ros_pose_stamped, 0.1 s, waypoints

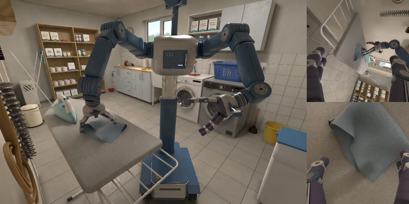R 545 -417 947, -32 -14 -94, -49 87 4, 126, tips 0 -69 146, 12 88 140, -12 86 141. L 651 37 1052, 5 -91 -40, 1 -40 92, 126, tips 0 76 146, 12 -74 147, -12 -74 147. Camera 1152 -136 1296, -94 -1 -34, -1 100 0
right_pose: {position: {x: 0.5450, y: -0.4170, z: 0.9475}, orientation: {x: 0.255, y: -0.951, z: 0.025, w: 0.175}}
right_gripper: {position: 0.1261}
right_thumb: {thumb_x: 0.0000, thumb_y: -0.0693, thumb_z: 0.1465}
right_index: {index_x: 0.0115, index_y: 0.0878, index_z: 0.1400}
right_middle: {middle_x: -0.0115, middle_y: 0.0860, middle_z: 0.1407}
left_pose: {position: {x: 0.6509, y: 0.0367, z: 1.0520}, orientation: {x: 0.837, y: 0.019, z: 0.018, w: 0.546}}
left_gripper: {position: 0.1261}
left_thumb: {thumb_x: 0.0000, thumb_y: 0.0756, thumb_z: 0.1456}
left_index: {index_x: 0.0115, index_y: -0.0740, index_z: 0.1466}
left_middle: {middle_x: -0.0115, middle_y: -0.0740, middle_z: 0.1466}

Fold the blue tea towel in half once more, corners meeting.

right_pose: {position: {x: 0.5527, y: -0.4077, z: 0.9471}, orientation: {x: 0.204, y: -0.964, z: 0.018, w: 0.167}}
right_thumb: {thumb_x: 0.0000, thumb_y: -0.0793, thumb_z: 0.1434}
right_index: {index_x: 0.0115, index_y: 0.0891, index_z: 0.1395}
right_middle: {middle_x: -0.0115, middle_y: 0.0895, middle_z: 0.1394}
left_pose: {position: {x: 0.6511, y: 0.0364, z: 1.0520}, orientation: {x: 0.837, y: 0.019, z: 0.018, w: 0.547}}
left_thumb: {thumb_x: 0.0000, thumb_y: 0.0752, thumb_z: 0.1450}
left_index: {index_x: 0.0115, index_y: -0.0735, index_z: 0.1466}
left_middle: {middle_x: -0.0115, middle_y: -0.0735, middle_z: 0.1466}
